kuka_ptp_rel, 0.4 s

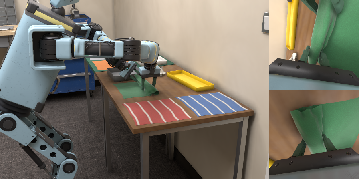R joints 116 16 -103 72 -81 68 -36, 579 -45 799, -3 17 -98, -100 -1 3, 55. L joints 112 31 -110 111 -159 63 13, 576 79 810, 74 -18 -65, -66 -1 -75, 30. Torso joints 377. Base. Camera 9 -1609 1381, 28 90 -34, 95 -30 -1

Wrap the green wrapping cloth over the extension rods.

R: PTP_REL {A1 -0.01, A2 0.08, A3 -0.03, A4 0.18, A5 -0.02, A6 -0.06, A7 0.41}
R: GRIP(46.3)
L: GRIP(23.6)
